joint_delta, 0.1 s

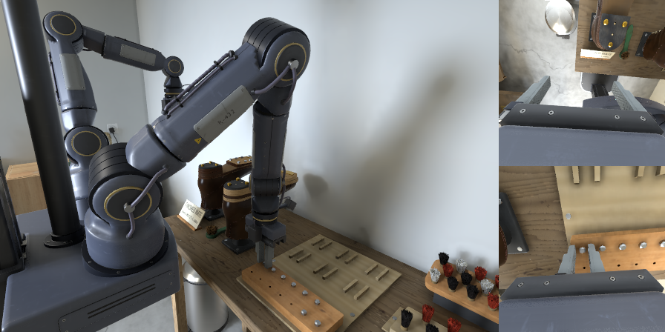R joints 12 44 6 121 -64 27 54, 376 -218 37, 0 0 -100, -1 -100 0, 21. L joints -6 1 -1 107 -21 75 11, 363 258 341, 0 0 -100, 0 -100 0, 110. Torso joints 581. Base. Camera -43 -671 473, 61 75 -27, 78 -63 0

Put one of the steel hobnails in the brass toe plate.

R500500500500500500500479 B500500500
